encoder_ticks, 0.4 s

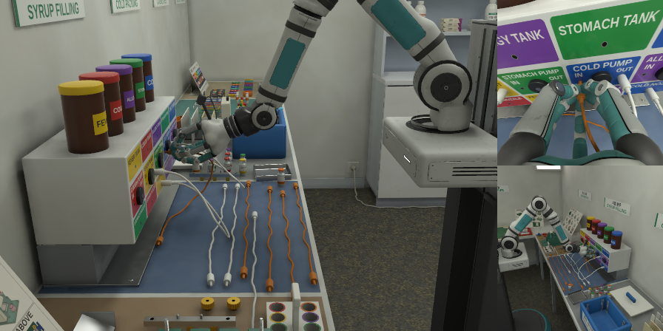R joints 10 34 122 -13 -44 157, 715 -71 981, 92 0 -39, -34 -48 -81, 9, tips 0 -10 145, 12 -3 146, 9 10 145, -8 11 145, -10 -3 145. Torso joints 697. Base. Camera 496 1192 1375, 2 -94 -33, -100 -2 -2
2158,2438,3439,1902,1544,3836,9,0,-10,145,12,-3,146,9,10,145,-8,11,145,-10,-3,145,697,0,0,2048

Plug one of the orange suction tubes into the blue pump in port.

2157,2442,3433,1903,1547,3836,18,0,13,128,-21,7,117,-12,-16,119,11,-15,119,21,7,118,697,0,0,2048
